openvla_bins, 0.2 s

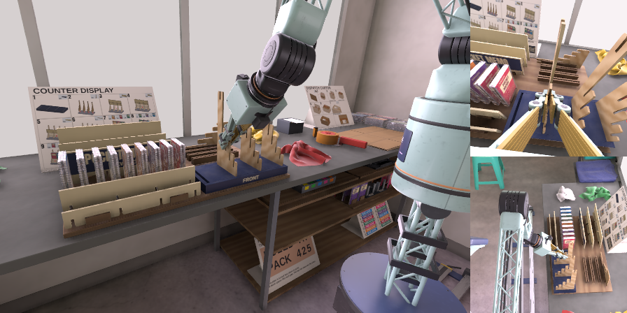R -28 -47 773, -40 45 80, 84 -16 51, 4. Base. Camera 354, 4 -94 -34

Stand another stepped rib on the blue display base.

128 132 129 128 128 128 0 128 128 128
